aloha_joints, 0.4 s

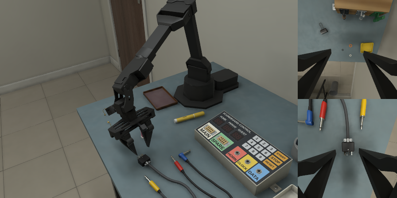R joints 23 19 98 15 62 91, 437 -263 58, -5 22 -97, 97 25 0, 47. L joints 1 -4 99 -1 85 1, 396 470 201, -1 2 -100, 0 100 2, 66. Camera 639 284 618, -34 -76 -55, -88 46 -9
[0.011, -0.068, 1.729, -0.019, 1.491, 0.015, 1.00, 0.393, 0.330, 1.713, 0.262, 1.077, 1.585, 0.71]

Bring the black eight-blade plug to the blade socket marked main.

[0.011, -0.068, 1.729, -0.019, 1.491, 0.015, 1.00, 0.387, 0.393, 1.757, 0.334, 0.972, 1.541, 0.71]
